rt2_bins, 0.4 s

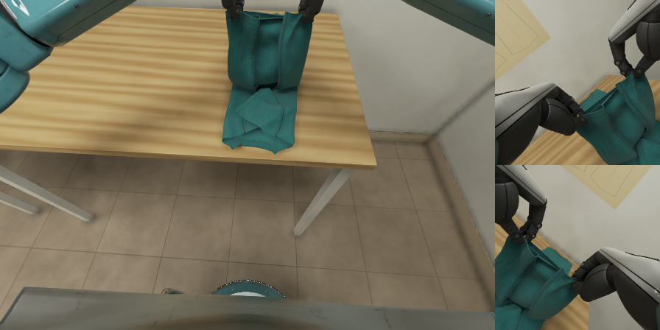R 659 -90 1024, 29 12 -95, 96 2 29, 0, tips 14 46 121, 21 53 125, 6 56 126. L 670 52 1027, 28 -16 -95, -94 16 -31, 0, tips 19 -42 123, 22 -56 126, 5 -47 122. Base. Camera 168 3 1267, 51 2 -86, 5 -100 0

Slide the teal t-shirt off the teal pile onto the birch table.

0 105 130 109 127 115 128 255 128 128 128 128 128 128 128 128 128 105 130 109 127 116 128 255 128 128 128 128 128 128 128 128 128 128 128 128
